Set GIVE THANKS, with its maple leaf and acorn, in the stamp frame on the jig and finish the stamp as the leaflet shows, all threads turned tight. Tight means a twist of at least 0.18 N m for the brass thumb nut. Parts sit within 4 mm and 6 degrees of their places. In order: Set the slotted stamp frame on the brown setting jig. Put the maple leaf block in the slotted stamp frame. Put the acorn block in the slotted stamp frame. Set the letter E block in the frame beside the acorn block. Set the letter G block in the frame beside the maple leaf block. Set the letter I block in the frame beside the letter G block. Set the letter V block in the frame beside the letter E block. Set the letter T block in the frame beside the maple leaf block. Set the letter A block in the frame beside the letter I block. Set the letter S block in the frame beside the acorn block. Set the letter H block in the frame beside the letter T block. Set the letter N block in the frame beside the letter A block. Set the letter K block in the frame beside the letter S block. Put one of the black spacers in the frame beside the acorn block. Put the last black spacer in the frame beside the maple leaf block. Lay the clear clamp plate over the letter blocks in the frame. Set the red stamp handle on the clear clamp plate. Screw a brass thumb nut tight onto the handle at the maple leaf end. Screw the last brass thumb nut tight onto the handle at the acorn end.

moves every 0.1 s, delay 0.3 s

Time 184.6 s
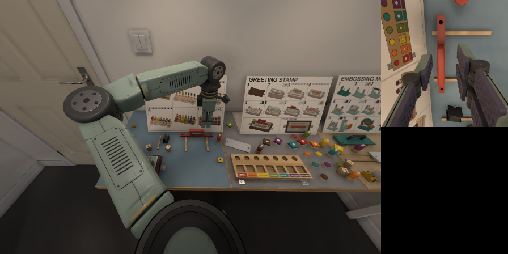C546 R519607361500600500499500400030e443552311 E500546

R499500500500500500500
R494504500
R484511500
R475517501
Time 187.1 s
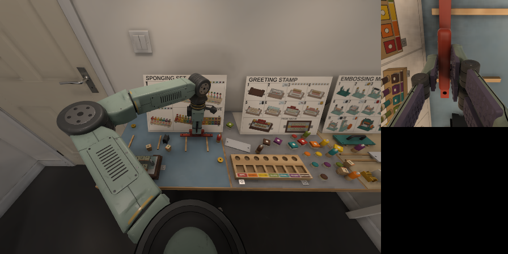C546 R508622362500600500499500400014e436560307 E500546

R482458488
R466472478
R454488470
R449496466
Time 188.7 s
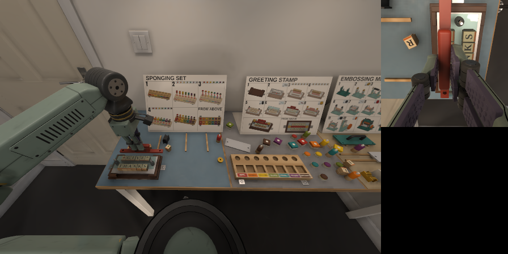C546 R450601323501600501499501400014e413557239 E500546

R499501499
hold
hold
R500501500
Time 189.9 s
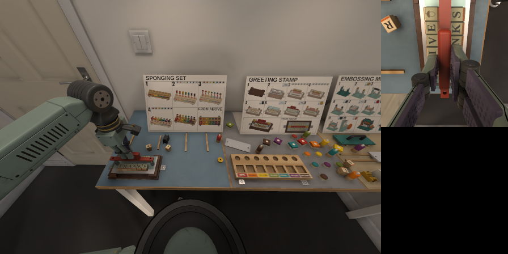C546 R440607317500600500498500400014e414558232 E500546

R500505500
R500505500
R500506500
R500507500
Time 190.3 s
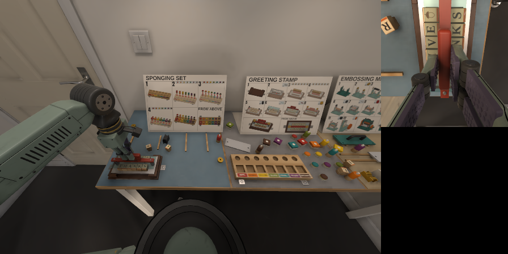C546 R440609317500600500498500400014e414559231 E500546

R500501501
hold
R500501500
hold
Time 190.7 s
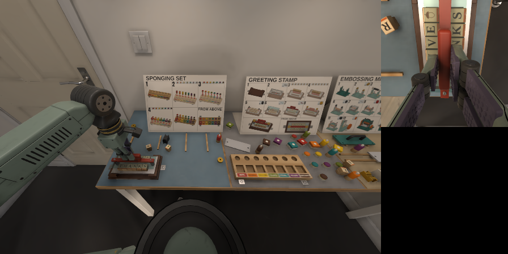C546 R440609317500600500498500400014e414560232 E500546

hold
hold
hold
R500502500500500500500
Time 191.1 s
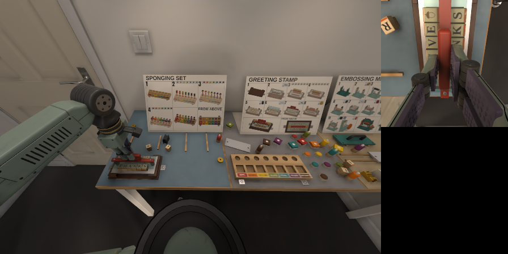C546 R440609317500600500498500400014e414560231 E500546

R500504500
R500506500
R500508500
hold
hold
R500501500
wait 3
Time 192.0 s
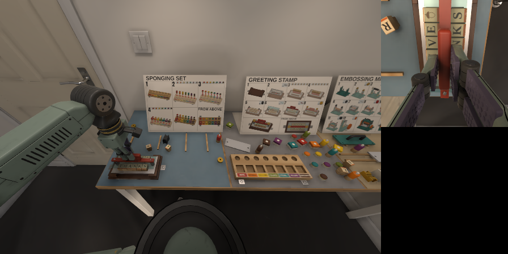C546 R440609317500600500498500400014e414560232 E500546

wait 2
R500502500
R500504500
R500506500
R500508500
hold
R500509500
hold
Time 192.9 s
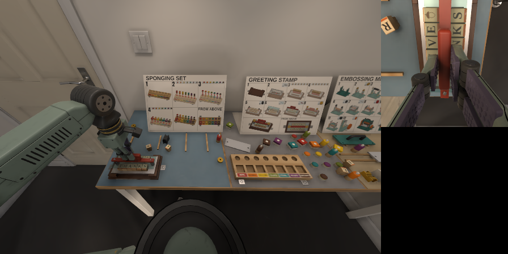C546 R440609317500600500498500400014e414560232 E500546

hold
R500505500
R500501500
R500500500
hold
R499500500
hold
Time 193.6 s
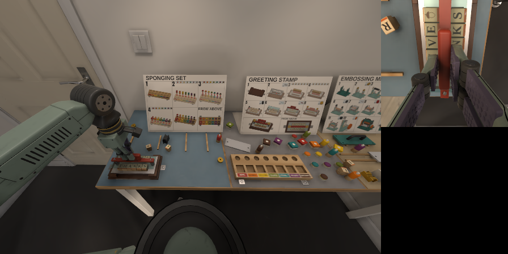C546 R440609317500600500498500400014e414559231 E500546

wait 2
R500501500
R500503500
R500505500
R500505500
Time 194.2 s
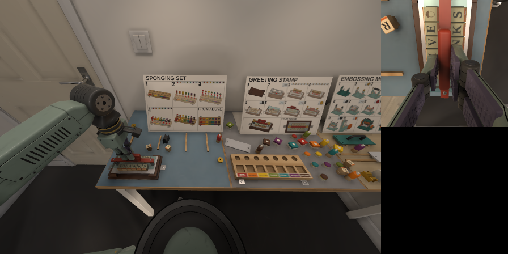C546 R440609317500600500498500400014e414560231 E500546

R500504499
hold
hold
hold
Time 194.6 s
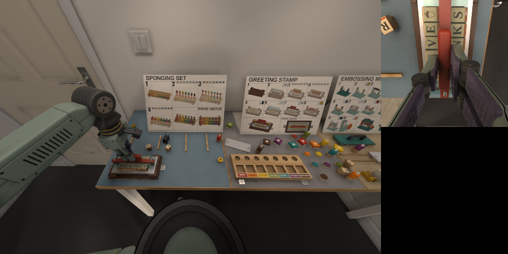C546 R440610317500600500498500400014e414560231 E500546

R500501500500500500510
hold
hold
hold
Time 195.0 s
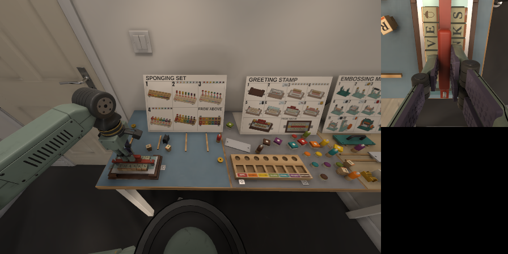C546 R440611317500600500498500400014e414561231 E500546

R500493501
R500481501
R497478508500496500514
R492486522500490500500
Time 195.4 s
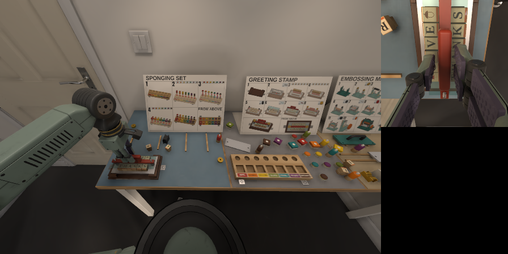C546 R440611317500600500498500400024e414561231 E500546

R486495537499482500500
R480499550500475500500
R477500558500472500500
R476500561500471501500
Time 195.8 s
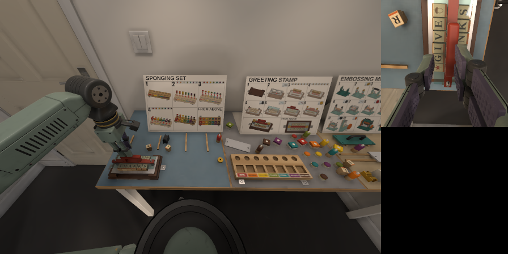C546 R438604321500600500505500400027e414557235 E500546

R475501564501469501500
R475501564501469501500
R476502559501470501500
R478504555501471502500
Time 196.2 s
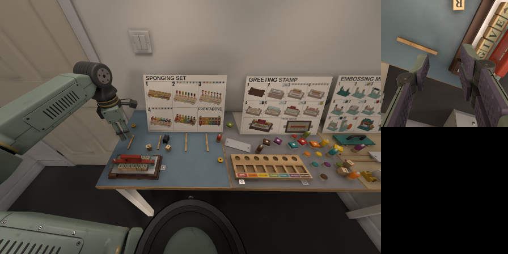C546 R431603340501600499537499407038e415553256 E500546

R482513546501476502500
R488524532501485501500
R493531518502493501500
R496534508
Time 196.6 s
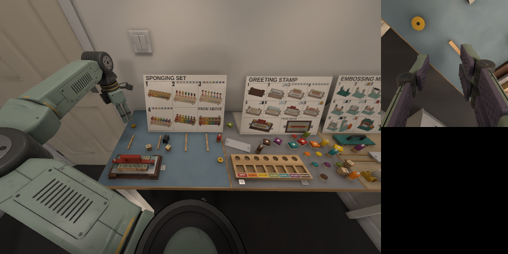C546 R419604369501600499577498437038e421553280 E500546

R498527503
R500513501
hold
R500500499500500500500
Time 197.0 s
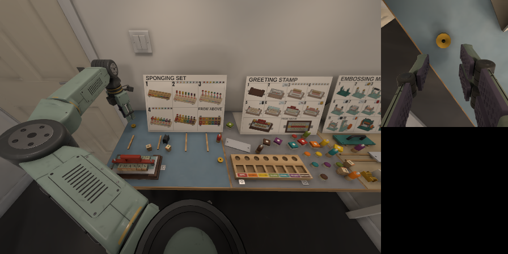C546 R415616379500600500586499449038e423559289 E500546

hold
R500502501500494500500
R501506502500485500500
R502510503500477500500
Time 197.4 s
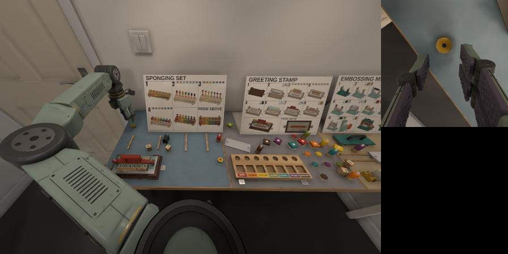C546 R415619379500600500586500448038e422561289 E500546

R502513503500472500500
R502514503500475500500
R501514502500485500500
R500514501500494500500
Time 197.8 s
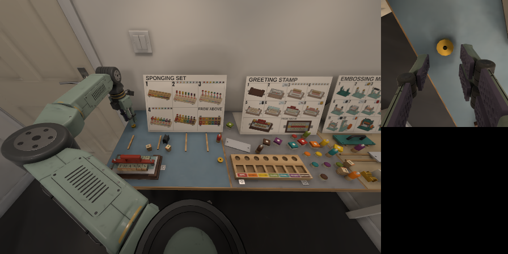C546 R416621379500600500594500466038e422562289 E500546

R500515500
R500512500
R500506500
hold
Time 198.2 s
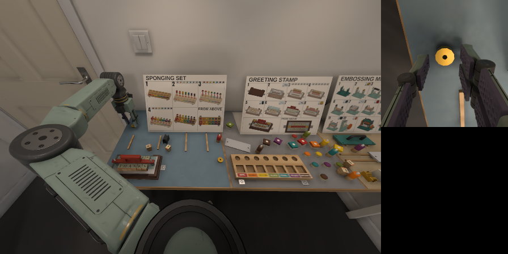C546 R416627380500600500600500490038e422564290 E500546

hold
hold
R500500500500500500476
hold
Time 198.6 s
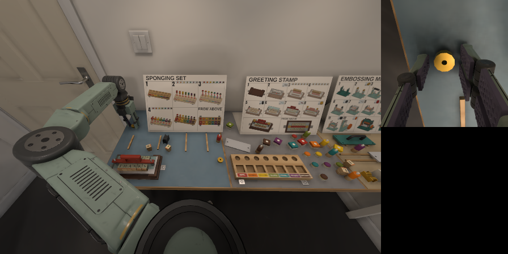C546 R416631380500600500600500490038e422565290 E500546

hold
hold
hold
hold
hold
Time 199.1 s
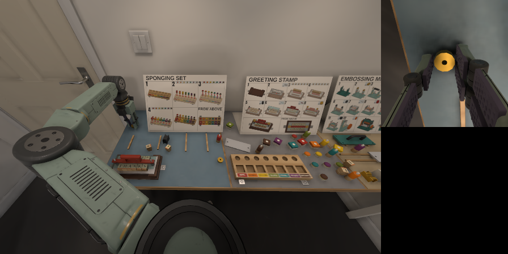C546 R416631380500600500600500490024e422565290 E500546

hold
R500492500
R500480500
R500464500
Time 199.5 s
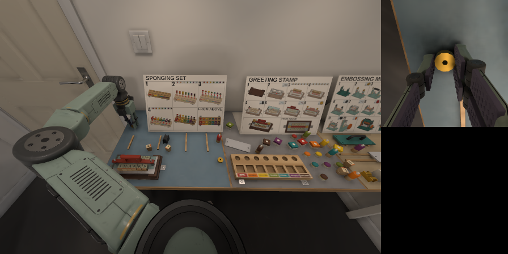C546 R416631380500600500600500490023e422565290 E500546

R500452500
R500451497
R501460492
R501472488500494500500
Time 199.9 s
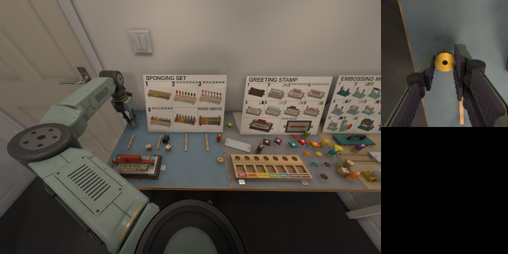C546 R416622380500600500600500490023e423561290 E500546

R501483486500484500500
R501490481500472500500
R502494473500462499500
R503496464500455499500e488492465
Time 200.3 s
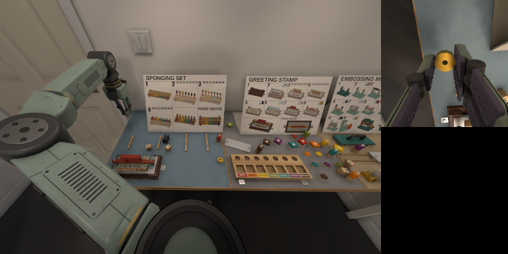C546 R417605377500600500600500493023e424553288 E500546

R503498460499452499500e488495461
R503500457499450499500e488500458
R503500456500449499500e490500457
R503501456500450499500e491505458
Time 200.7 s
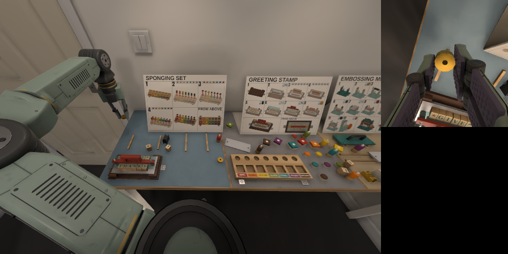C546 R417602366499600501590500543023e421548276 E500546

R503500456499450499500e494503458
R503500456499450499500e497501459
R503500456499450499500e499502458
R503501457500450499500e503498458
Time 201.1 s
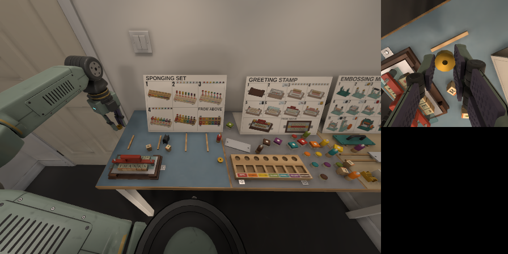C546 R419602348499600501538499593023e416548257 E500546

R503501459500452499500e505498459
R503503465499458499500e503505467
R502508474499468499500e502506476
R501515484500479499500e501506484
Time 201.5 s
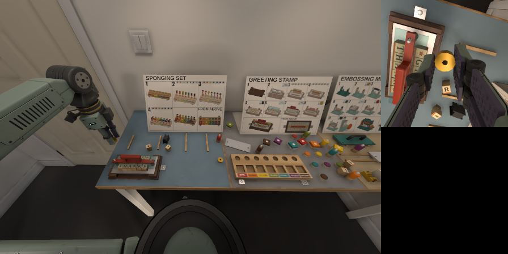C546 R420602329499600501466499594023e416548239 E500546

R500521492500491499500
R500520496
hold
R500502500
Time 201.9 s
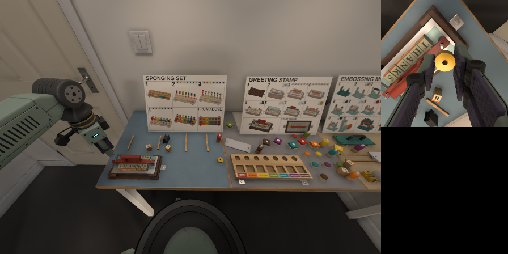C546 R421606318500600501426499567023e418550227 E500546

hold
hold
R500501500
R500503500
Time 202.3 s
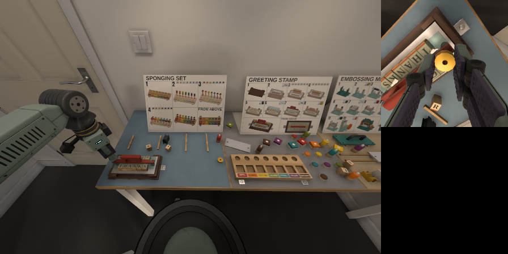C546 R421611317500600500425500566023e417552226 E500546

R500505500
R500505500
R500504500
R500504500
R501505500
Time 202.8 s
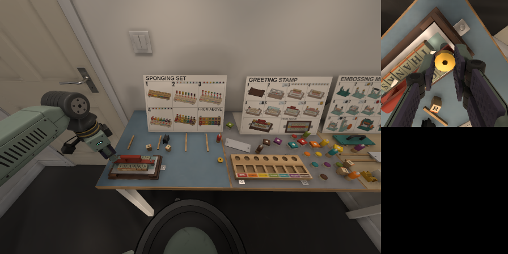C546 R421613317500600500425500566023e417553226 E500546

R501505500
R500504500
hold
R500500500
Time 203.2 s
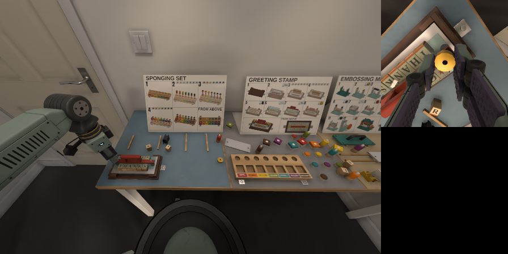C546 R421615317500600500425500566023e417553226 E500546

hold
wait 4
R500500500500511500500
R500501499500524500500
R500501499500539500500
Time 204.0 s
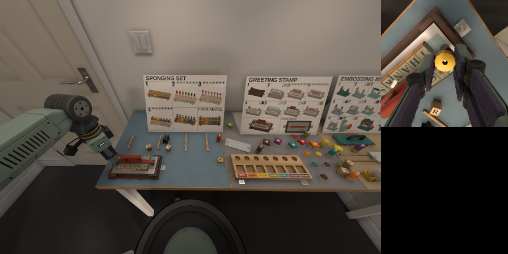C546 R421615317500600500425500566023e417553226 E500546

R500501500500549501500
R500501500500555501500
R500501500500555500500
R499501500500556500500
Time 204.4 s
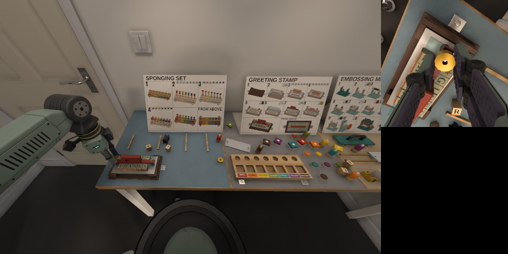C546 R421615317500600500458500591023e416556226 E500546

R500501500500556500500e496517502
R500501500500555500500
R500501501500556500500
R500501501500556500500
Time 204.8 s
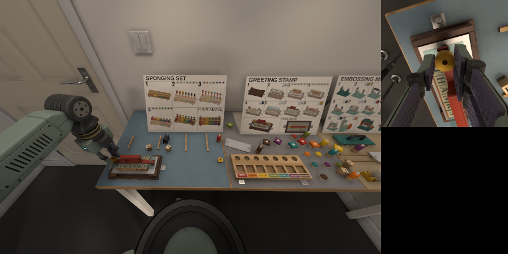C546 R421615317500600500536500593023e414562227 E500546

R500501501500557500500e500498500
R500501501500555500500
R500501501500556500500
R500501500500556500500e500501500
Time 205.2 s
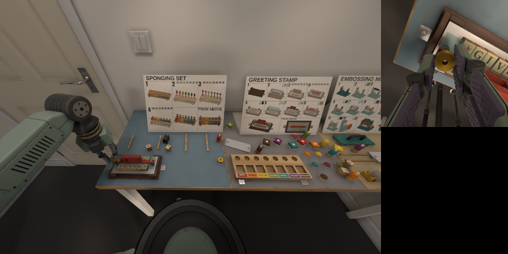C546 R421615317500600500593500537023e413568228 E500546

R500501500500556500500e502492499
R500501500500555500500
R500501501500555500500
R500501501500555500500e499502500
